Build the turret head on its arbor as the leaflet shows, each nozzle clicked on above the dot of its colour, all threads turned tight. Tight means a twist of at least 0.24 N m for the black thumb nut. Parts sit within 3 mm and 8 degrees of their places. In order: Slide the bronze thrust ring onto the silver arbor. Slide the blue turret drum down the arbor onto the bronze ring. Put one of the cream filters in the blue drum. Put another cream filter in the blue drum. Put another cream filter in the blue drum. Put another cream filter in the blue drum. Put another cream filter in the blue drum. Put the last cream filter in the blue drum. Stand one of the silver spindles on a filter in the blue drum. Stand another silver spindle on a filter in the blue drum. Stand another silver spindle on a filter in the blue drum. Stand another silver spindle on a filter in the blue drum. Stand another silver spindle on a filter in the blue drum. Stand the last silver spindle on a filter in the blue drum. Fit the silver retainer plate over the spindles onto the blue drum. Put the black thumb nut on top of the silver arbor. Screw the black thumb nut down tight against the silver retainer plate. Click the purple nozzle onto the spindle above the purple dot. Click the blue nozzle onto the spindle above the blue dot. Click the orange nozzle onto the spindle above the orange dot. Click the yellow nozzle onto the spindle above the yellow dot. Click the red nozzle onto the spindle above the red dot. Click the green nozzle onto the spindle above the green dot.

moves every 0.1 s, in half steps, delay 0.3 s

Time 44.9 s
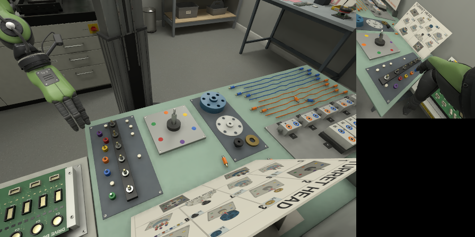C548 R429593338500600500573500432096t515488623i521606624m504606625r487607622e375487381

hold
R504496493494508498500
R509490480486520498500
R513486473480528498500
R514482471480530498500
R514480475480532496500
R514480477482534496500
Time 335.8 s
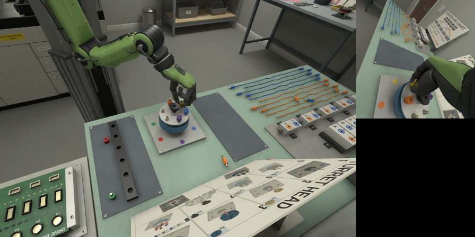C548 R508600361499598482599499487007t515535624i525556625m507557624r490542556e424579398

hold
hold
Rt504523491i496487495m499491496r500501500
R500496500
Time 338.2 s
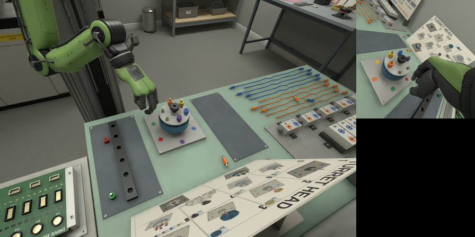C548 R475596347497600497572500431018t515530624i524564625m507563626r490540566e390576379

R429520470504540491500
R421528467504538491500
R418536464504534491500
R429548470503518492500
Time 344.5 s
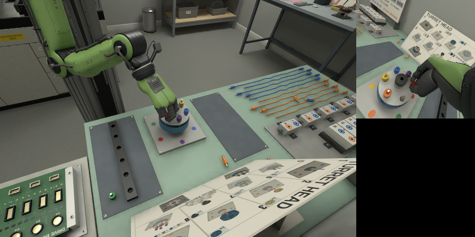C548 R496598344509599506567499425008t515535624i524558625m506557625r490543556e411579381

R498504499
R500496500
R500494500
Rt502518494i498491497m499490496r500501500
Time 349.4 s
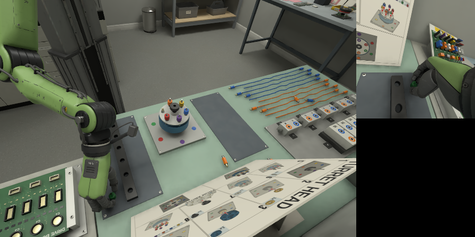C548 R462621289510599499485500401015t515532624i524562626m506562626r490540566e396565353

Rt501509497i499496498m500496498r500500499
Rt502518494i498493497m500493496r500500497
Rt503524491i497490496m499490495
Rt502522492i497489496m499490495r500500497
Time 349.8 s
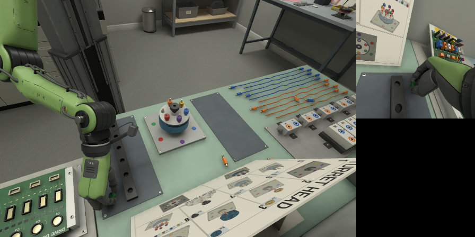C548 R461621289510599498485500401011t515533625i525558626m506559626r490540566e396565353

R500484503500506500500i497488496m500489495r500500497
R499454504500516500500t502521492i498487495
R496426517500526500500r500500497
R490410535500534500500
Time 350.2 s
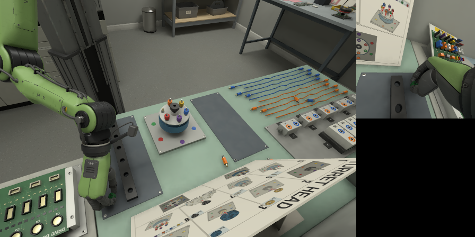C548 R461621289510599499485500401008t515536624i524558626m505558625r490540563e396565353

R483410559500530500500m499488494r500501497
R475424580500520500500
R469442593
R467450599502496501500t503522491r500501499
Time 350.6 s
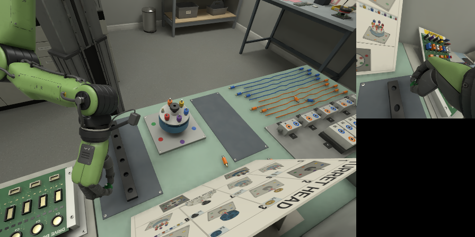C548 R460605294510599496465500406008t515535624i525557625m507559626r490541559e395563350

R467456599502486501500
R468462598502478501500
R474476582502472501500
R483496559502472501500
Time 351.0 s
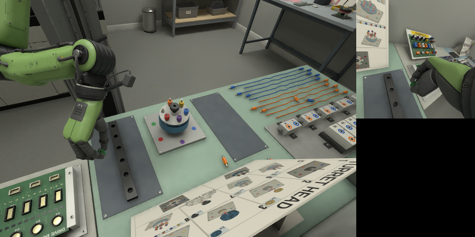C548 R454593313510599495463500407008t515535624i525557625m507559625r490542557e386563353

R490506535502480501500
R497506515502490501500
hold
hold
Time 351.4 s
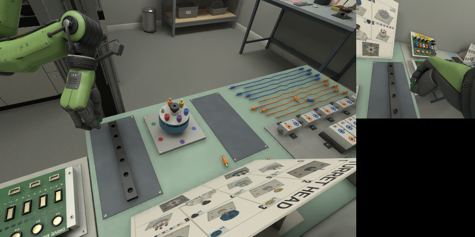C548 R449589327511599497480500402007t515535624i525557625m507559625r490542556e376562357

hold
B500500503
B500500515
B500500532
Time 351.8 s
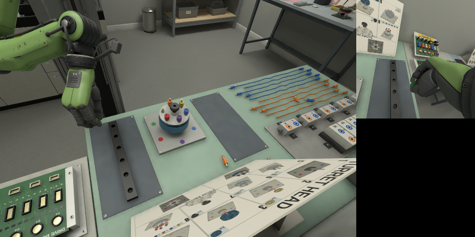C548 R449590328510599498482500402007t515535624i525557625m507559625r490542556e376562357

R504500501t504522491r500501499 B500500548
B500500560
B500500569
B500500572
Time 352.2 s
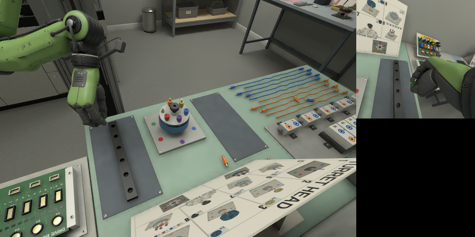C548 R455590331510599499488500401007t515535624i525557625m507559625r490542556e383562355

B500500572
B500500566
B500500556
B500500542
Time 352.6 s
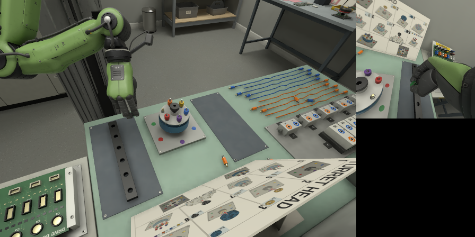C548 R477590342510599501508500400007t516535624i525557626m507558625r490543556e403562351

B500500526
hold
R497500499
hold
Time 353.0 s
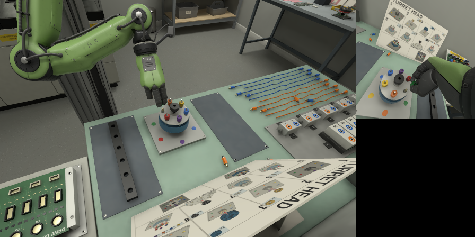C548 R492590353510599502522500402007t516535624i525557626m507558625r490543556e414562351

hold
hold
R499508498500498500500
R496516498500494500500
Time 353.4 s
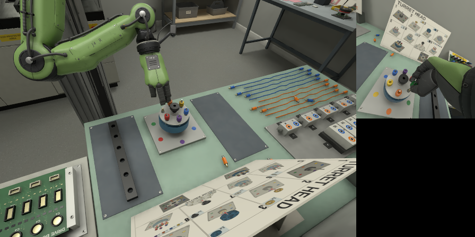C548 R493590354510599503524500403007t516535624i525557626m507558625r490543556e415562351

R495524499500490500500
R496526498500488500500
R499518498500492500500
R500508500500496500500
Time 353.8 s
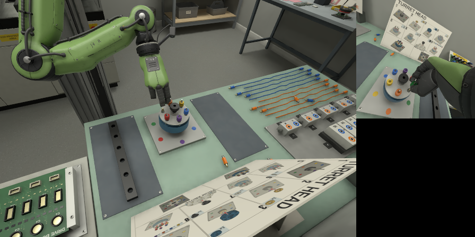C548 R493591354510599503525500403007t516535624i525557626m507558625r490543556e413561351

hold
hold
hold
hold
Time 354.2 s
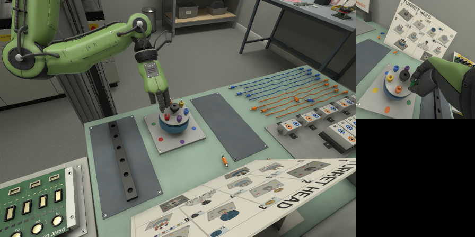C548 R492595353510599503531500405007t516535624i525557626m507558625r490543556e410560350

R498504501500498500500
R498510501500494500500
R498512501500494500500
R500512500500494500500t504521492
R500510500500494500500
R500508500500494500500
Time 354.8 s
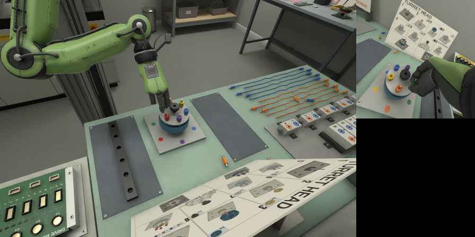C548 R492597353510599503534500406007t516535624i525557626m507558625r490543556e409560350

R500506500
hold
hold
R500514500500496500500
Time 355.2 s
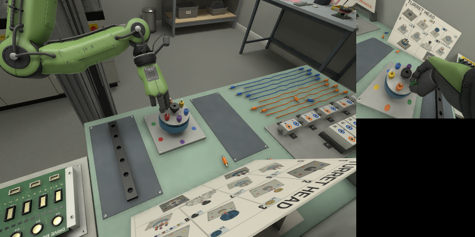C548 R492598353510599504537500407008t517535624i525557626m507558625r490543556e408559349

R500520500500490500500
R499522498500490500500
R501520497501492502500
R499516498
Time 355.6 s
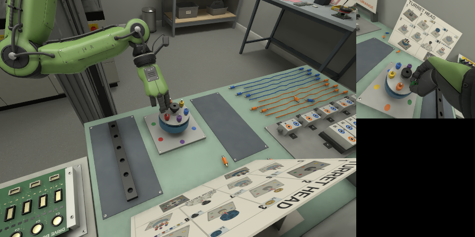C548 R492599353510599504539500408008t517535624i525557626m507559625r490543556e407558349

R501514497501500502500
R501502497501506502500t500521491m499489495
R499494498501512502500
R501492497501510502500
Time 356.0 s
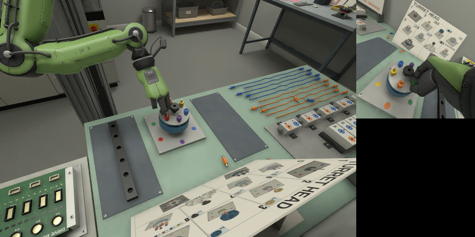C548 R492600354510599504544499410007t517535624i525557625m507558625r490543556e406558349

hold
Rt503522492i497489496
hold
Rt502517494i498492497m499492496
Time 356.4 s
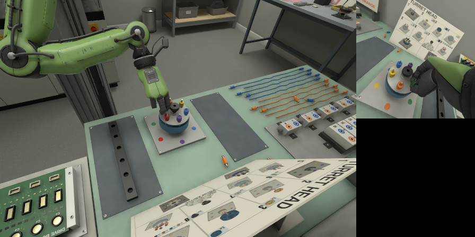C548 R492600353509599504539500408008t515535624i525557625m507558625r490543556e407559349

R500498500t500506498i499497499m500497499
Rt500499500i500501500m500501500
R498498501t500498500i500502500m500502500
R499494503500502500500t500497500i500503500m500503500
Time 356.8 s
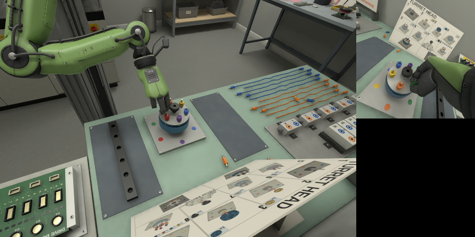C548 R492599353509599504538500408008t516535624i525557626m507558625r490543556e407559349

R499472503500516500500t500497500i500503500m500503500
R501450502500528500500m500503500
R505442509498520501500t500499500i500503500r500499502
R508444516497502502500i499502500r500498506
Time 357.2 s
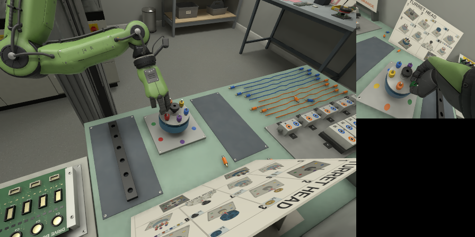C548 R492598353509599504537500407014t516531624i525560626m507561625r490543556e409559350

R510458524497482502500r500497507
R512476528497468502500r500498506
R513488532498462504500r500499505
R515490536497460502500r500500503
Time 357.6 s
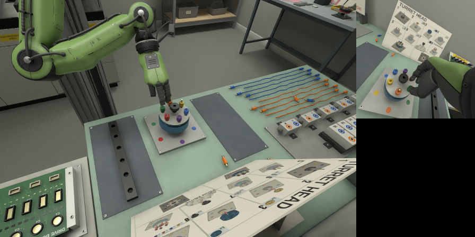C548 R493588355510600502527499404018t516530624i525563626m507563625r490542558e415562351

R517494539497460502500
R518496541497460502500
R519496542497460502500
R520496544496460500500
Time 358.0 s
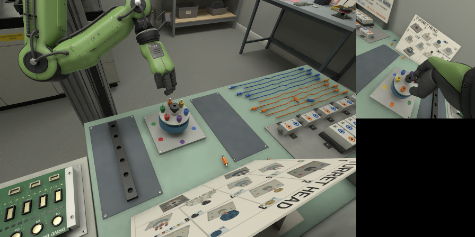C548 R495584361507600502550498413018t516530624i524563626m507563625r490540565e416564353

R520496549496460500500
R521498550496460500500
R522498552495460499500r500500501
R523496554495462499500
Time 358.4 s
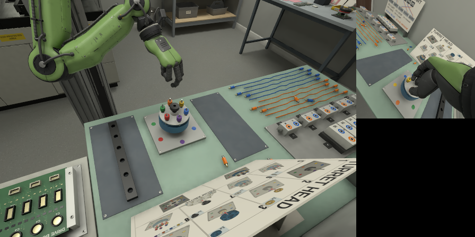C548 R499583371505600500575496434018t516530624i524563626m507563625r490540565e417569362

R519496547496470498500
R512498535497478499500
R506500517
hold
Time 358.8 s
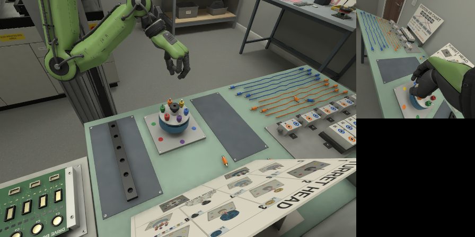C548 R503582380506600498589494455018t516530624i524563626m507563625r490540566e419574371

hold
hold
R499500503
hold
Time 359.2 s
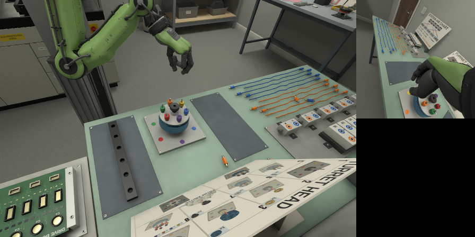C548 R505582384506600497593493464018t516530624i524563626m507563625r490540566e420576377

hold
hold
hold
hold
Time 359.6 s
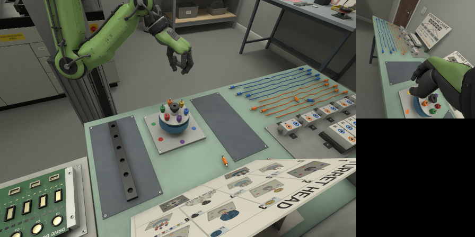C548 R505582385506600498593493464018t516530624i524563626m507563625r490540566e420576377

hold
hold
hold
hold
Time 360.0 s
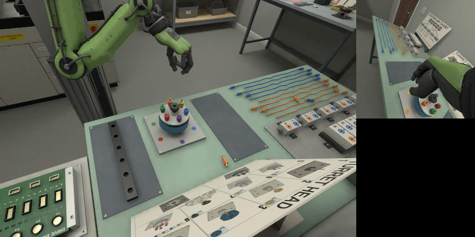C548 R505582385506600498593493464018t516530624i524563626m507563625r490540566e420576377

hold
hold
hold
hold
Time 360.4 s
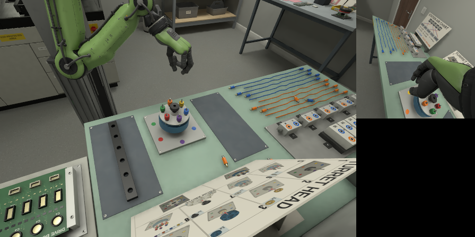C548 R505582385506600498593493464018t516530624i524563626m507563625r490540566e420576377

done
